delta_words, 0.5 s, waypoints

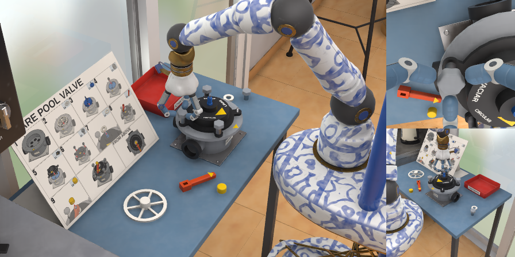R -31 1067 1328, 0 100 0, 96 0 28, 34, tips 0 -25 132, 22 13 133, -22 12 133. Base. Camera 1195, 0 64 76, 100 0 0

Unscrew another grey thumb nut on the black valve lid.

R down 1 near 1 cw 5 close 24t500504500i496497499m508496500 B500500500
